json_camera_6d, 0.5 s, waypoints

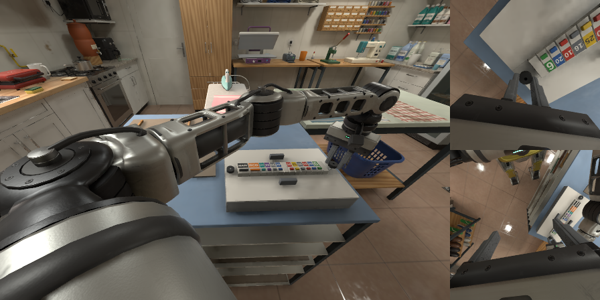R 206 -42 22, 0 78 63, -67 -47 58, 110. L 356 40 487, 0 78 63, -65 -48 59, 24. Base. Head 48 39. Camera 424, 0 -78 -63
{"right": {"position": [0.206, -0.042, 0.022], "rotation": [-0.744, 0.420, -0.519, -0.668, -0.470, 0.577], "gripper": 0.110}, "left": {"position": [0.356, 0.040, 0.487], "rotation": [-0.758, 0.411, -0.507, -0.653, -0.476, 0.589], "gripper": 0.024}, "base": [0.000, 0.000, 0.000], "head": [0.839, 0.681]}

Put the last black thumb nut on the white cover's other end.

{"right": {"position": [0.205, -0.042, 0.021], "rotation": [-0.744, 0.421, -0.519, -0.668, -0.469, 0.577], "gripper": 0.110}, "left": {"position": [0.356, 0.045, 0.490], "rotation": [-0.758, 0.411, -0.506, -0.652, -0.476, 0.590], "gripper": 0.000}, "base": [0.000, 0.000, 0.000], "head": [0.839, 0.680]}
